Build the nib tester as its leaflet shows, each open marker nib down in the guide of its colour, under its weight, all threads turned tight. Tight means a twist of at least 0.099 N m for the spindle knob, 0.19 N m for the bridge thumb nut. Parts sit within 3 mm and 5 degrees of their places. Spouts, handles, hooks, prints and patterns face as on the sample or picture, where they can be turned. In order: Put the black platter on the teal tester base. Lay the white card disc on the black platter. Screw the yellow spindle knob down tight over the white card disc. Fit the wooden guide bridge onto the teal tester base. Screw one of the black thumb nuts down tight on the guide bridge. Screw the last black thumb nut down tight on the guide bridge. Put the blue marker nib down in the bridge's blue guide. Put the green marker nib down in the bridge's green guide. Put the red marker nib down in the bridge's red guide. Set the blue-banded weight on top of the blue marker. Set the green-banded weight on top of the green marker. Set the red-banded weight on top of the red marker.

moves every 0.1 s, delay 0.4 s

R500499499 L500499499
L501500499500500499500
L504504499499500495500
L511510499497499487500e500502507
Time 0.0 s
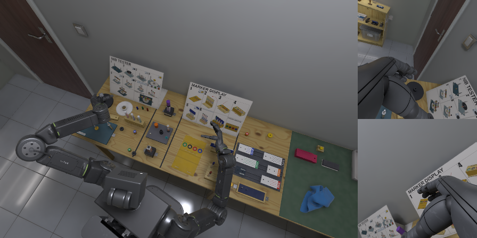C564 R536762361419512557558502582081t513490603i518589604m503590605r489590602l476588586e546800256 L395735398524553582597479485081t513510603i518411604m503410605r489410602l476412586e354692310

L520517500494497477500e501502511
L531523500490494465500e502502515
L542527499486491454500e500507520
L552527497482487444500e499510524
L561523495477481435500e499513527
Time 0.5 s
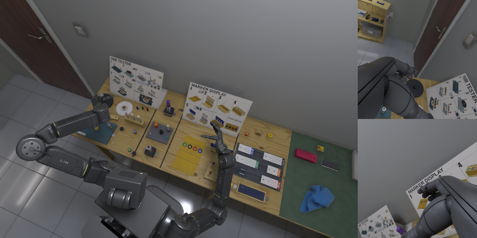C564 R536762361419512557558502582081t513490603i518589604m503590605r489590602l476588586e546800256 L397737398528552581595471486081t513510603i518411604m503410605r489410602l476412586e353692312

L569516494471474428500e499516530
L574505495464467422500e499519532
L574492499457460417500e498523533
L569477506449454415500e497527533
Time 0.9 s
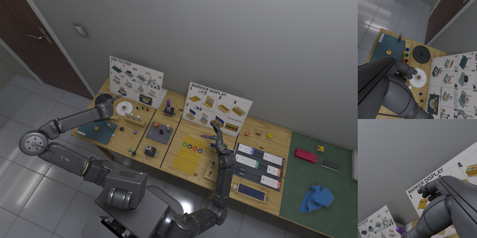C564 R536762361419512557558502582081t513490603i518589604m503590605r489590602l476588586e546800256 L412746398545546577567426505081t513510603i518411604m503410605r489410602l476412586e354695320

L559465517440450414500e497530533
L545459530433447413500
L529461546427444414500
L511475561424440416500
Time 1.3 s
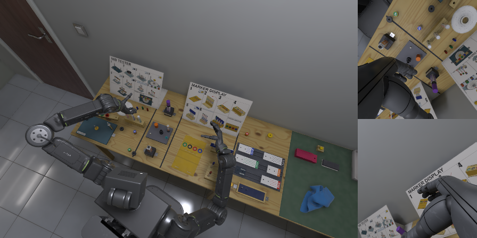C564 R536762361419512557558502582081t513490603i518589604m503590605r489590602l476588586e546800256 L437747397549535580477417550081t513510603i518411604m503410605r489410602l476412586e354700330

L492496571423438420500
L475521573426436426500
L460543567431435434500
L449560554438436443500
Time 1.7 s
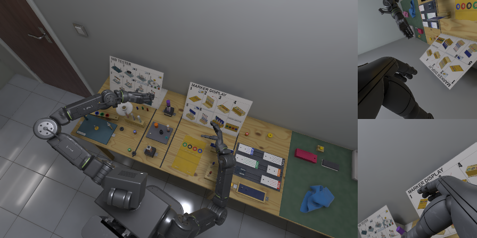C564 R536762361419512557558502582081t513490603i518589604m503590605r489590602l476588586e546800256 L452736407541553574409523534081t513510603i518411604m503410605r489410602l476412586e354710340

L444569539445438452500
L444571523453442462500
L449566510461448471500
L457556500469457479500e504511508
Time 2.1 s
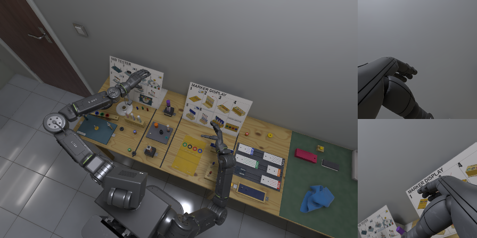C564 R536762361419512557558502582081t513490603i518589604m503590605r489590602l476588586e546800256 L444743431549571550469568434081t513510603i518411604m503410605r489410602l476412586e357719348

L466543495478467486500e503509506
L478528494485478492500e502506504
L488515495492488497500
hold
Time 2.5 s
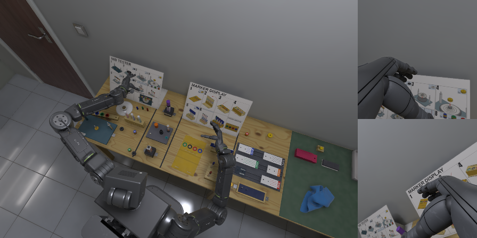C564 R535762361419512557558502582081t513490603i518589604m503590605r489590602l476588586e546800256 L427766439552574543544520412081t513510603i518411604m503410605r489410602l476412586e357725352

hold
L500499498500500500500
hold
hold
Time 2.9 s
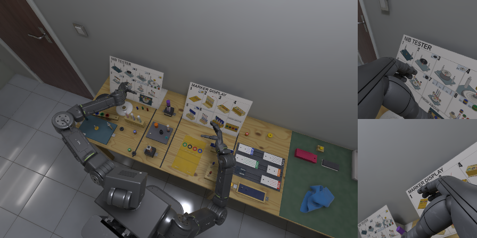C564 R535762361419512557558502582081t513490603i518589604m503590605r489590602l476588586e546800256 L419776438549577542565500424081t513510603i518411604m503410605r489410602l476412586e358727353

hold
R500500498 Lr500504501
Li501500500m501500500r500524499l501513505
Li502500500r501551481l504539502
Lm502500500r502551460l506554482
Lr502531456l504542462
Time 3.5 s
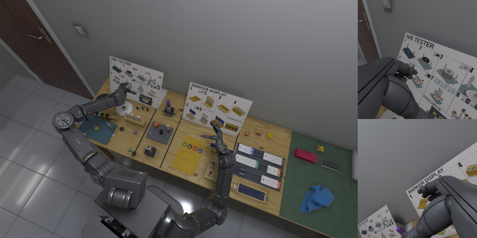C564 R536762361419512557558502582081t513490603i518589604m503590605r489590602l476588586e546800256 L419776438548577542566500425081t513510603i518411604m503410605r489410602l476412586e358727353

Lr502509470l503518463
hold
Lr500500496l501499495
Ll500500498 B500502502
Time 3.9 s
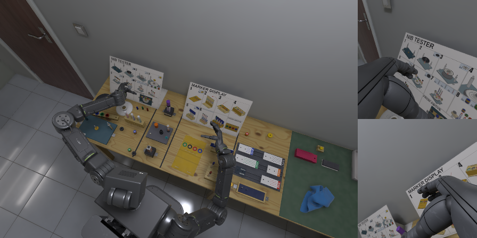C564 R535762361419512557558502582081t513490603i518589604m503590605r489590602l476588586e546800256 L419776438548577542566500425081t513510603i519411604m505410605r491464576l481459581e358727353

B499511508
B498524518
B497538528
B496549536
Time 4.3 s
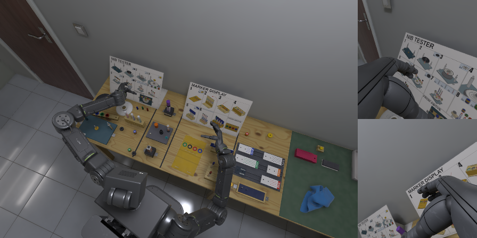C564 R535762361419512557558502582081t513490603i518589604m503590605r489590602l476588586e545800256 L419776438548577542566500425081t513511603i520411604m505410605r492467556l482467552e357727353

B495556541
B495557542
B495554540
B496546534
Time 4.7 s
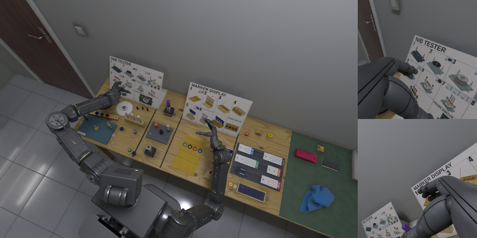C564 R521762371415511552553502585081t513490603i518589604m503590605r489590602l476588586e533800270 L400776441545577545570500429081t513511603i520411604m505410605r491466555l482467551e338727353

B497535526
B498521516
hold
hold
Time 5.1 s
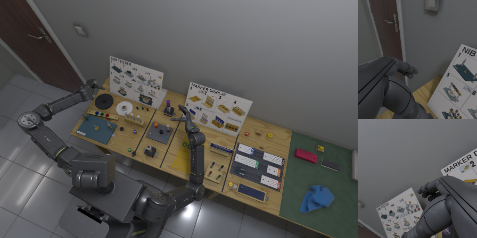C564 R484762391410512542542502591081t513490603i518589604m503590605r489590602l476588586e511800290 L356777446541577550578499437081t513511603i520411604m505410605r491466555l482467551e308727351

hold
hold
hold
hold
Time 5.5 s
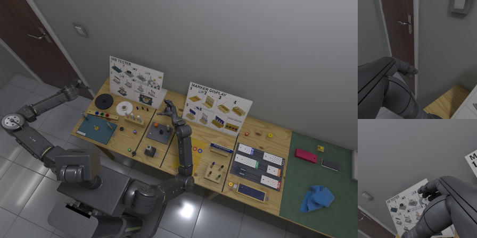C564 R472762396408512538539502592081t513490603i518589604m503590605r489590602l476588586e505800294 L342776446539577551580500440081t513511603i520411604m505410605r491466555l482467551e301726350

hold
hold
hold
hold
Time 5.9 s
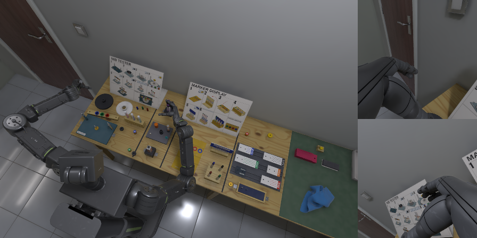C564 R473762395408512538539502592081t513490603i518589604m503590605r489590602l476588586e505800295 L343776446538577551580500440081t513511603i520411604m505410605r491466555l482467551e301727350

hold
hold
Le503494502
Le506488503
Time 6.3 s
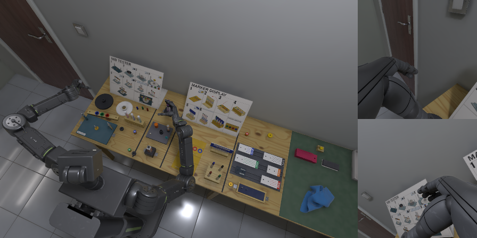C564 R473762395408512538539502592081t513490603i518589604m503590605r489590602l476588586e505800295 L343776446538577551580500440081t513511603i520411604m505410605r491466555l482467551e301727350

Lt500498500i500504501m500502500e507483502
L499498495t500493501i500510501m500507500e504487499
L497499490500501500500t500491501i500507501m500512500e497497494
L492502481500503501500t500492501i500505500m500511500e485514484
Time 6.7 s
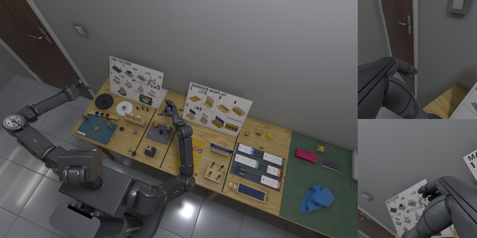C564 R473762395408512538539502592081t513490603i518589604m503590605r489590602l476588586e505800295 L343776446539577551580500440081t513511603i520411604m505410605r491466555l482467551e301726350

L488508473499505502500t500494500i500504500m500505500e476531475
L489520474499510502500t500495500m500503500e477539476
L493532482498514503500t500492501m500504500l501500499e485527483
L499539494497518504500t500498500m500501500e493522494
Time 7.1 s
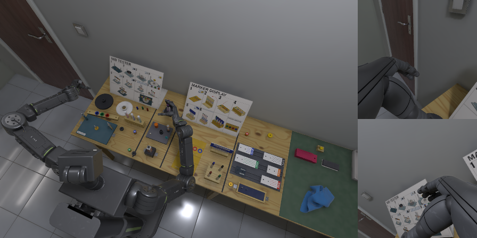C564 R473762395408512538539502592081t513490603i518589604m503590605r489590602l476588586e505800295 L343776445539577551580500440071t513503604i520419605m505419605r491466555l482467551e300724348

L502541504497520505500i500501500e496533500
L502541512497521506500m500499500e499572501
L503544518497522505500e507591504
L506549524497522505500t500501500
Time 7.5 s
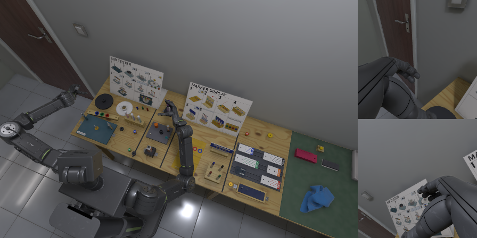C564 R473762395408512538539502592081t513490603i518589604m503590605r489590602l476588586e505800295 L339783437542578545572501431060t513496605i520423605m505425605r491466555l482467550e294734341

L511553529497522505500
L514554532498522505500
L515554533498521505500
L513549530498519505500
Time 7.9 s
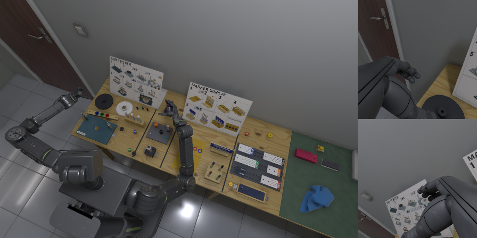C564 R473762395408512538539502592081t513490603i518589604m503590605r489590602l476588586e505800295 L340798441547583531553502415061t513497604i519424605m505424605r491466555l482467550e295758342

L510542527498517504500
L507531520499512503500
L505521513499508502500
L503510506500504502500
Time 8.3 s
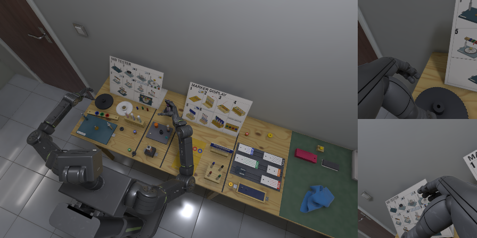C564 R473762395409512539539502592081t513490603i518589604m503590605r489590602l476588586e505800295 L344817452548586516530501405061t513498604i519424605m505424605r491466555l482467550e308776352

hold
L501500499
hold
hold
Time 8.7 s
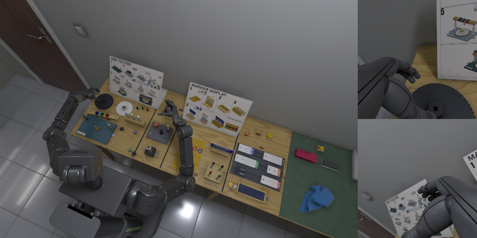C564 R473762395409512539539502592081t513490603i518589604m503590605r489590602l476588586e505800295 L346828458547588507516500401061t513498604i519424605m505424605r491466555l482467550e318780358

hold
hold
L501497498
hold
hold
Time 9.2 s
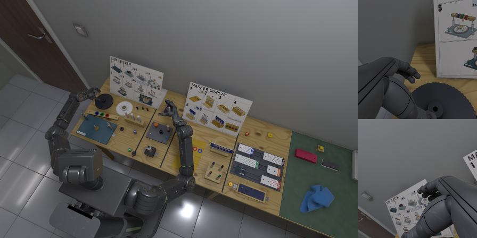C564 R473762395408512538539502592081t513490603i518589604m503590605r489590602l476588586e505800295 L346828459546588507515500401061t513498604i519424605m505424605r491466555l482467550e319781359

hold
L502505494t500498500i500501500m500502500
L503512491t500495500i500504500m500505500
L505518489
L506520490500500499500t500495500i500504500m500505500
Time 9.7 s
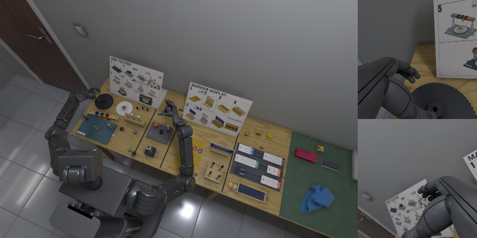C564 R473762395408512538539502592081t513490603i518589604m503590605r489590602l476588586e505800295 L346828459546588507515500401061t513498604i519424605m505424605r491466555l482467550e318780358

L508519492t500495500i500504500m500505500
L508517494i500504500m500505500
L507513497t500496500i500504500m500505500
L506510498t500496500i500505500m500505500
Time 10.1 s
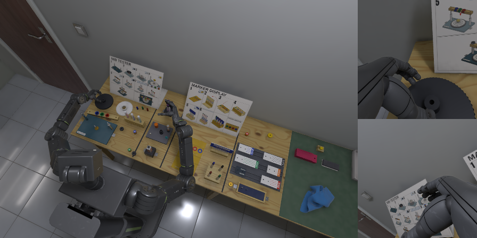C564 R473762395408512538539502592081t513490603i518589604m503590605r489590602l476588586e505800295 L348833456546588507515500401052t513493604i519428605m505429605r491466555l482467550e318782357

L504506499t500496500i500505500m500505500
Lt500496500i501505500m500505500
Lt500496500i501505500m500505500
Lt500496500i500505500m500505500
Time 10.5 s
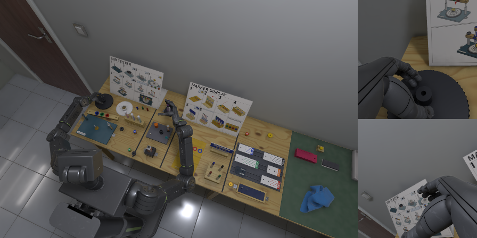C564 R473762395408512538539502592081t513490603i518589604m503590605r489590602l476588586e505800295 L350839455547588507515500401042t513488604i519432605m505435605r491466555l482467550e320785356

Lt500496500i500506500m500505500
Lt500496500i500506500m500505500
Lt500496500i500506500m500499500
Lt500496500i500506500m500498500
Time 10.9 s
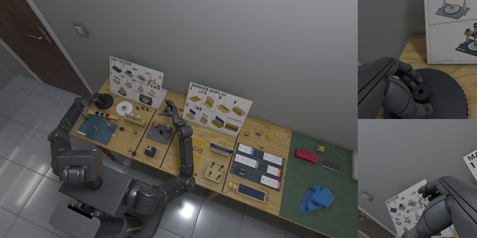C564 R473762395408512538539502592081t513490603i518589604m503590605r489590602l476588586e505800295 L350839455547588507515500401032t513484605i520439605m505441605r491466555l482467550e320785356

Lt499500500i500506500
Lt500495499i499503499m500504499
Lt501487497i499506498m500509498r500500498l500500498
Lt502478493i498509496m500512496
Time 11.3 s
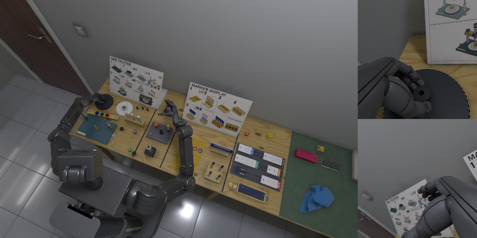C564 R473762395408512538539502592081t513490603i518589604m503590605r489590602l476588586e505800295 L350839455547588507515500401025t513481605i520444606m505442605r491466555l482467550e320785356

Lt502477493i498510496r500500497
Lt502477493i498511496m499510496l501500498
L500496498t501483495i499509497m499508497r500500498
L500492498r500500498l501499498
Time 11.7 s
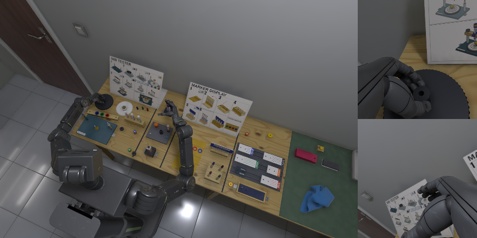C564 R473762395408512538539502592081t513490603i518589604m503590605r489590602l476588586e505800295 L350839455547588507515500401021t513479604i520446605m506445605r491467554l482467548e320785356

L500484497t502483495i499509498r500500498l500500498
L501474496r500500498
L501468487t502481495m500509497r500500498l500500498
L503467474t503479493i498511496m500510496r500499498
L504470460t503477493i498512496m500511496
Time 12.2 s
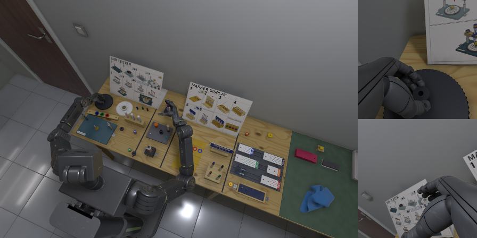C564 R473762395408512538539502592081t513490603i518589604m503590605r489590602l476588586e505800295 L350838455547588507515500401021t512479604i520446605m505445605r492467551l483467546e319785356

L505474448t503476492m499512495l500499499
L506477440r500499499e457459469
L506480436e459446471
L504484437500501500500e466431479
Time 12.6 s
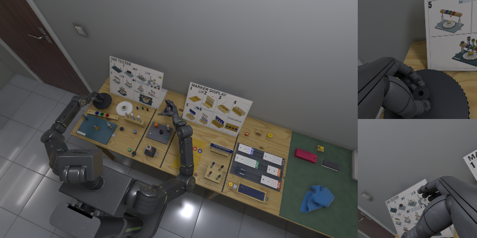C564 R473762395408512538539502592081t513490603i518589604m503590605r489590602l476588586e505800295 L351828449547588508515500401021t513479604i520446605m505445605r492466549l482467544e310780351

L502489441e479413494
L502493444e492407504
L498498442r500499499l500499499
L492502439
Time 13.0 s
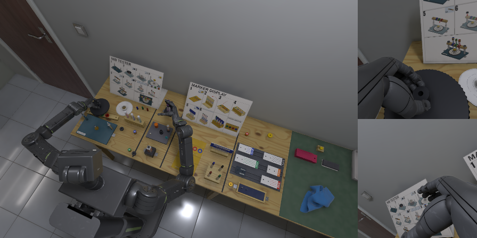C564 R473762395408512538539502592081t513490603i518589604m503590605r489590602l476588586e505800295 L351821429546588509516501401020t513479604i520446605m504445605r492465548l482466544e296763340

L487505443498501499500
L486506452
L489506466
L492505478
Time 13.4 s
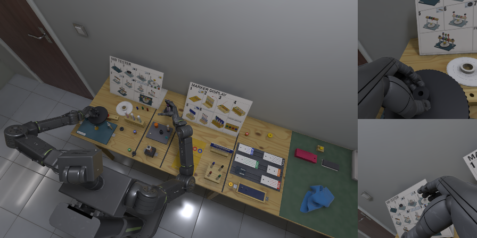C564 R473762396408512538539502592081t513490603i518589604m503590605r489590602l476588586e505800295 L351821411546588508515501401020t513479604i520446605m504445605r492465547l482465543e293737340

L496502488
hold
hold
L500499498
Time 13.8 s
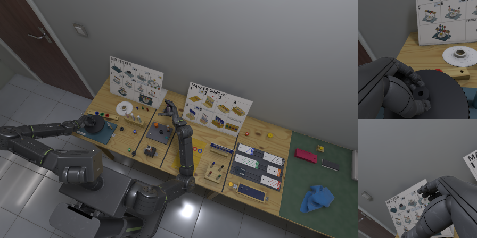C564 R473762395408512538539502592081t513490603i518589604m503590605r489590602l476588586e505800295 L347823398547588507515500401020t513479604i520446605m504445605r492464547l482465543e292732335

L500499498
hold
L500499499
L500500500501500502500
